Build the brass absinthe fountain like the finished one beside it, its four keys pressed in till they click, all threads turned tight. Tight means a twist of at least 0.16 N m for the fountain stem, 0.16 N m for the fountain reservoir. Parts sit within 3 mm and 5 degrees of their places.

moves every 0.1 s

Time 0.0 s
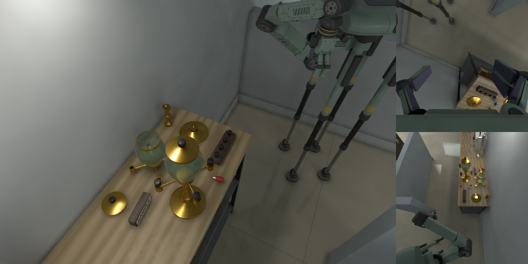C549 R615659468500600500498500400120e577641537

hold
R500497500
R500490500e500491500
R500484500e499483500
R500483500e499481501
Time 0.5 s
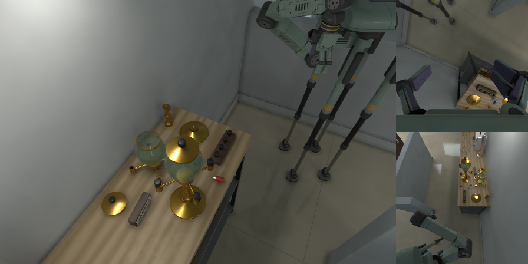C549 R615653468500600500499500400120e577637537

R500488500e500486501
R500494500e500494500
hold
hold
hold
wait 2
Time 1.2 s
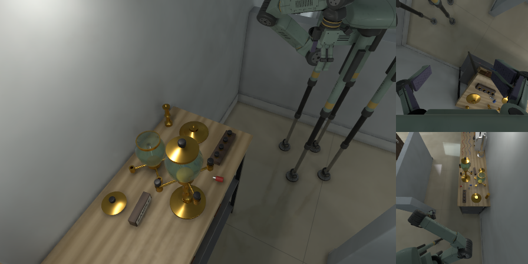C549 R615651468500600500499500400120e577634537

R503499500499499499500
R508497499498497498500e498504495
R513495499497495497500e496506491
R518493500497494495500e495509488
R523491501496492493500e494511485
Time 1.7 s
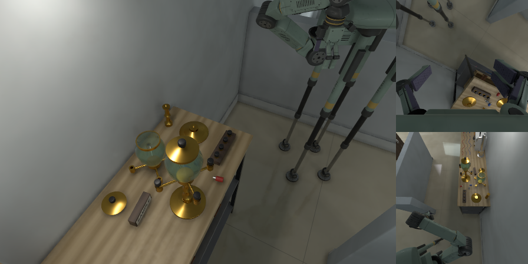C549 R619649467504600496504496400120e576636534

R527488503495490492500e493514481
R529486505494489491500e493517478
R531484509493488489500e493521474
R531482513493486486500e494523471
R529481516494485485500e496525468
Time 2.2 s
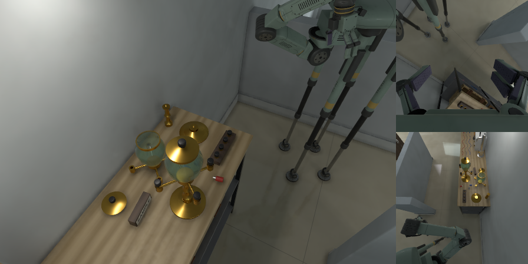C549 R636641471526596487524481405120e572646521

R528480521494483483500e499529462
R524479525494482482500e501533459
R517479528495482480500e505535457
R510481530497482479500e509537456
R502483531498481478500e515540453
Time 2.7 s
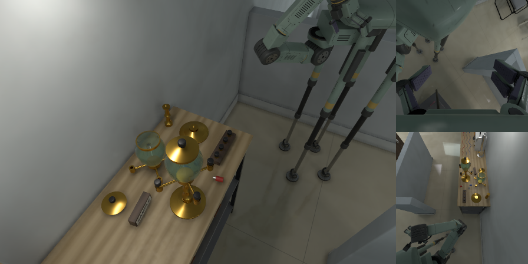C549 R647630485560579491543459419120e574663499

R494486530499480477500e521543452
R485491529504481477500e526546454
R476496532513483479500e531544457
R471501532522486487500e531535465
R469504532528487496500e527526473
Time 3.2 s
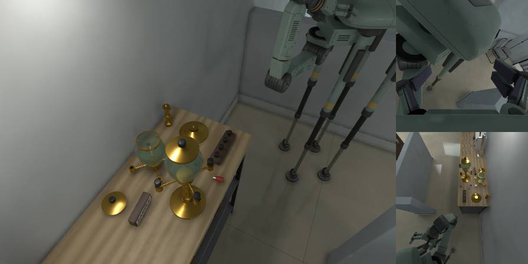C549 R638626502584549523548453426120e588685476

R467507538526484504500e524515480
R462513553513476507500e524506481
R458522566493467505500e523496483
R457530572476459500500e519485487
R456539569468454496500e518479489
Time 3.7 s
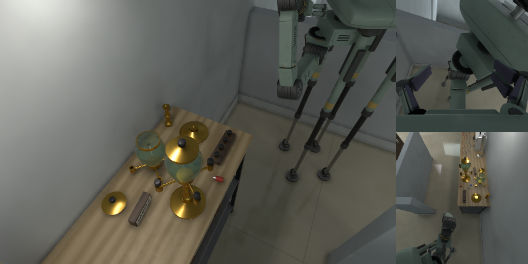C549 R617635532558554561581461457120e599687468

R455545557468453495500e518479490
R453548544471454497500e517478492
R452549531474455500500e516480493
R451549521477456503500e516480494
R454546511480459505500e517481494
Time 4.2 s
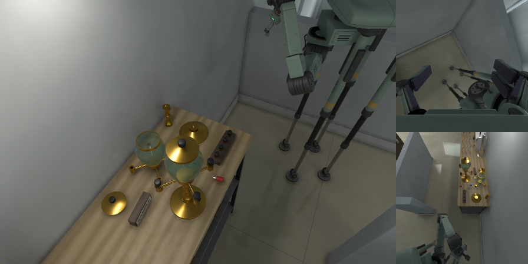C549 R592661554511584553575458551120e607676464

R458541502483463507500e515482496
R461537496485466509500e514483497
R466532492488471510500e514485497
R470527490490474511500e513486498
R474522488492477511500e512487499
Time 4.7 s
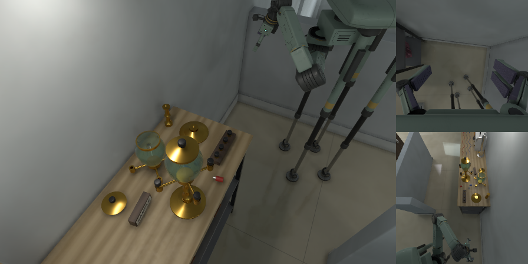C549 R573680552477593528538483591120e614668462

R477518488493480510500e511488498
R481514489494484510500e509489499
R485511490495487509500
R488509492497489508500
R491507494498492506500
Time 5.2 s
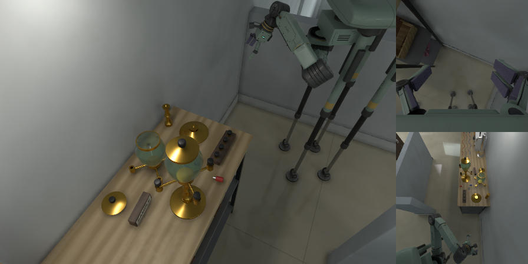C549 R562689546455589505507498600120e619662462

R494505495498495505500
R496502496499497504500
hold
hold
R500500501499500500500
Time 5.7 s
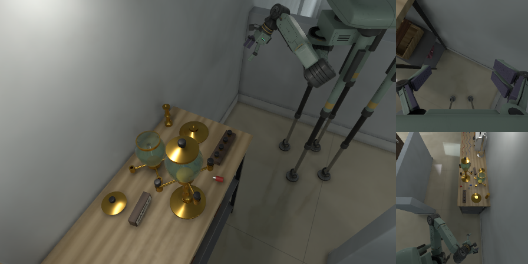C549 R560691544450587501502499600120e620662461

hold
hold
hold
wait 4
B502499502
B506498509
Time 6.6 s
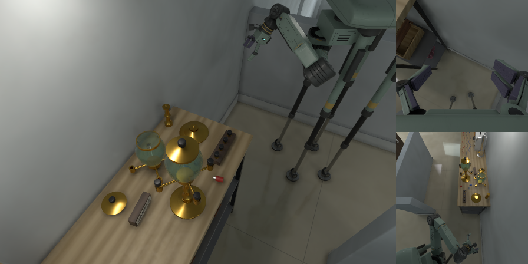C549 R559690544450586500501500600120e620661462

B513496518
B521493528
B527491536
B534489545
B539488553
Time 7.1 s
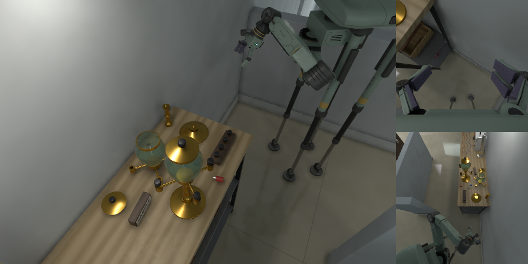C549 R546690529450586494488500599120e618661456

B544487559
B548485565
B552484571
B555484575
B558484577
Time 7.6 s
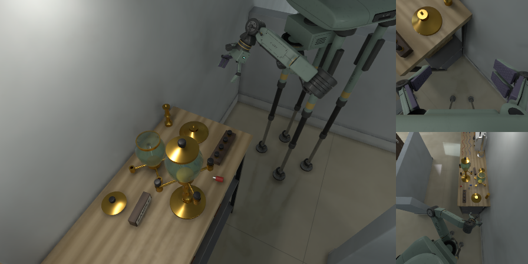C549 R529690499453586482465500594120e615661444

R500501499 B558484578
B557484577
B557483577
B556484575
B554485572
